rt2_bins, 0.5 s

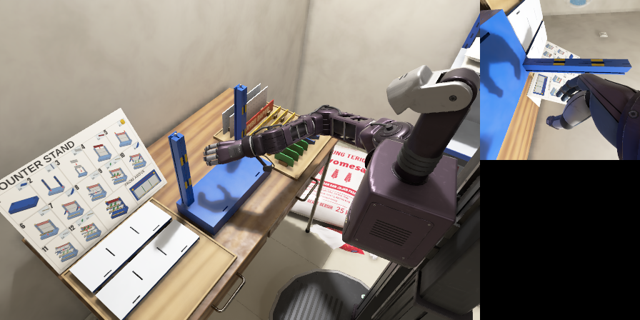R 540 -72 162, 72 -22 -65, 46 86 22, 40, tips 12 13 105, 18 66 105, 4 66 105, -11 65 102, -24 67 92. Base. Camera 164 518 873, 31 -62 -72, -89 -45 0

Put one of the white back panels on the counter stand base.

0 128 129 128 128 128 128 128 128 128 128 128 128 128 128 128 128 128 128 128 128 128 128 137 102 135
